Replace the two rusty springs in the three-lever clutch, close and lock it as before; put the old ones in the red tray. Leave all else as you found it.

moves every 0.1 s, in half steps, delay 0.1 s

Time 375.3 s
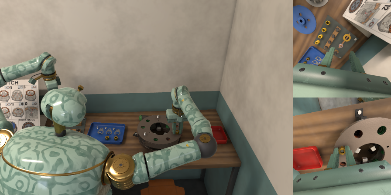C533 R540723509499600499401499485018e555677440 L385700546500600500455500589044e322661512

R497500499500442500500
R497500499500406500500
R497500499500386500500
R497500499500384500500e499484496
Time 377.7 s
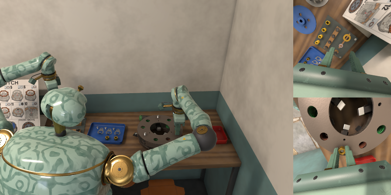C533 R540723509500600499490501599018e553667439 L385700546500600500455500589044e322661512

R499498498498400501500
R499498498498418501512
R497500499498450501500
R499500498500488500500
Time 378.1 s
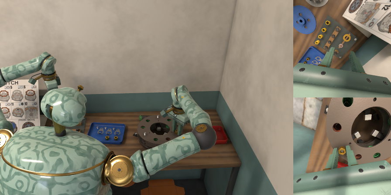C533 R540723509499600499430501572030e553665439 L385700546500600500455500589044e322661512

R499498498500546500500
R499498498500596500500
R499498498500620500500
R499500498500624500500e500500500
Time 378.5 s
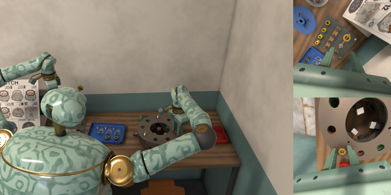C533 R540723509499600499465501594030e553666439 L385700546500600500455500589044e322661512

R500500500500624500500
R500498500499624498500
R499498498499624498500
R499500498500624500500
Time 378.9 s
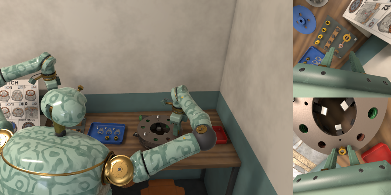C533 R540722509500600498551502586030e553667439 L385700546500600500455500589044e322661512

R499500498502624499500
R500498500502624499500
R500498500500624500500
R499500498500624500500
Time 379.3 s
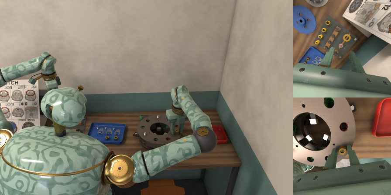C533 R540722509499600499599501514030e554669439 L385700546500600500455500589044e322661512

R499500498499624498500
R499500498499624498500e501506502
R500498500500624500500
R500498500500624500500
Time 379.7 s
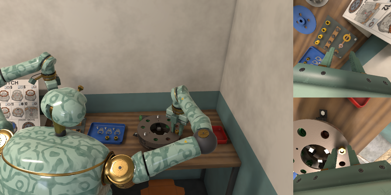C533 R540723509499600498564499423030e554672440 L385700546500600500455500589044e322661512

R499498498500624500500
R499500498499624498500
R499500498499624498500e501504502
R499500498500624500500
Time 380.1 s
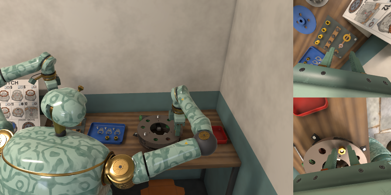C533 R540723509500600498491498400030e555674440 L385700546500600500455500589044e322661512

R497498499500624500500
R499500498500624500500
R500498500500624500500
R500498500500616500500
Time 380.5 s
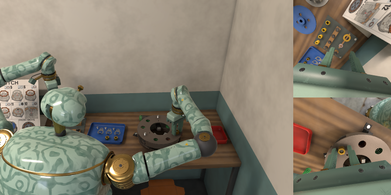C533 R540723509499600498417498445030e555676440 L385700546500600500455500589044e322661512

R500498500500576500500
hold
R499500498
hold
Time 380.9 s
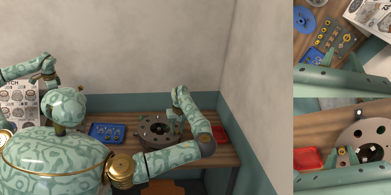C533 R540723509499600498401499486030e555678440 L385700546500600500455500589044e322661512

R499500498500498500470
R500498500500494500500
R500498500500482500500
R497498499500444500500e498486501
R497498499500406500500
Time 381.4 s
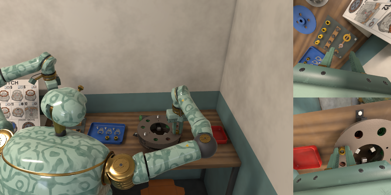C533 R540723509499600498402499481018e555677440 L385700546500600500455500589044e322661512

R497498499500388500500
R497498499500384500500
R497498499500384500500
R497498499500384500500
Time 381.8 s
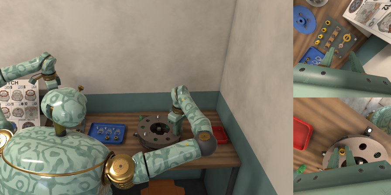C533 R540723509500600498449498414018e555674440 L385700546500600500455500589044e322661512

R497498499501382502500
R497498499501382502500
R497498499500384500500e495486497
R497498497500384500500
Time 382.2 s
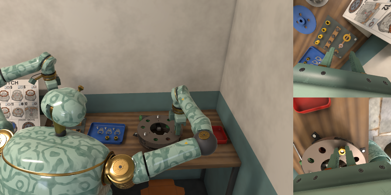C533 R540723509500600499520499402018e555673440 L385700546500600500455500589044e322661512

R497498497500382500500
R497498497498382501500
R497498497498384501500
R497498497498384501500
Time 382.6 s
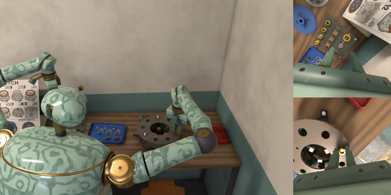C533 R540723510500600499587500450018e554671439 L385700546500600500455500589044e322661512

R497498497498384501500
R497498497498384501500
R499498496498384501500e496488501
R499498496498384501500
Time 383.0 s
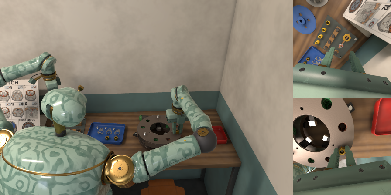C533 R540723510500600499595501530018e554670439 L385700546500600500455500589044e322661512

R499498496498384501500
R499498496498384501500
R499498498498384501500
R499498498498384501500e496486499
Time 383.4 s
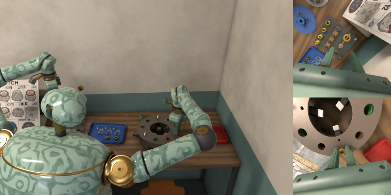C533 R540722510500600499541501591018e553668439 L385700546500600500455500589044e322661512

R499498498498384501500
R499498498498386501500
R499498498498398501500
R499498498498418501512
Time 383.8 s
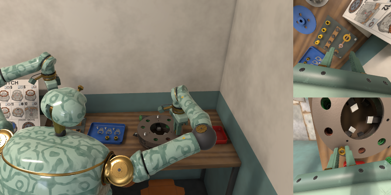C533 R540722509500600499460501592018e553666439 L385700546500600500455500589044e322661512

R499498498498452501500
R499498498500488500500
R499498498500546500500
R499498498500596500500
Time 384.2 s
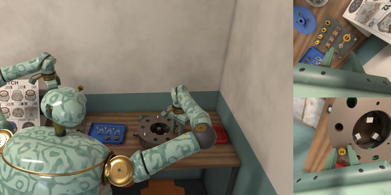C533 R540722509499600499429501570030e553665439 L385700546500600500455500589044e322661512

R500500500500620500500
R500500500500624500500e500500500
R500498500500624500500
R499498498499624498500
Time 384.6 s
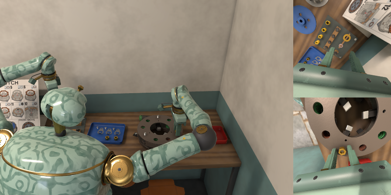C533 R540722509499600498509502600030e553666439 L385700546500600500455500589044e322661512

R499500498499624498500
R499500498502624499500
R499498498502624499500
R499498498500624500500
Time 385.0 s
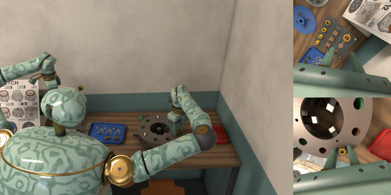C533 R540722509499600498577501564030e554668439 L385700546500600500455500589044e322661512

R500500500500624500500
R500500500500624500500
R499498498500624500500
R499498498499624498500e500502500
